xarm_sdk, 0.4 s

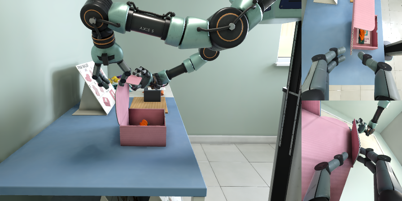R 582 -90 223, 35 92 19, -47 -1 88, 22, tips 0 -18 145, 12 22 147, -12 20 146. L 616 187 253, -2 -55 -84, -100 -3 4, 30, tips 0 24 146, 12 -23 146, -12 -23 146. Base. Camera 460 899 373, 5 -97 -24, -100 -5 0
right.set_servo_cartesian([582.3, -89.9, 223.3, 77.6, 25.2, 153.6])
right.set_gripper_position(146)
right.move_thumb(0.0, -17.7, 145.2)
right.move_index(11.5, 22.3, 147.1)
right.move_middle(-11.5, 19.8, 146.0)
left.set_servo_cartesian([616.1, 186.6, 252.8, 177.2, -33.1, -86.9])
left.set_gripper_position(199)
left.move_thumb(0.0, 23.9, 145.6)
left.move_index(11.5, -22.6, 146.3)
left.move_middle(-11.5, -22.9, 146.2)
base.move(0.0, 0.0, 0.0)

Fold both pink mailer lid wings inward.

right.set_servo_cartesian([577.6, -98.1, 225.3, 79.8, 20.7, 154.5])
right.set_gripper_position(207)
right.move_thumb(0.0, -24.4, 145.2)
right.move_index(11.5, 25.1, 145.2)
right.move_middle(-11.5, 22.9, 146.2)
left.set_servo_cartesian([616.1, 186.1, 252.7, 177.2, -33.1, -86.9])
left.set_gripper_position(203)
left.move_thumb(0.0, 24.5, 145.5)
left.move_index(11.5, -23.0, 146.3)
left.move_middle(-11.5, -23.2, 146.3)
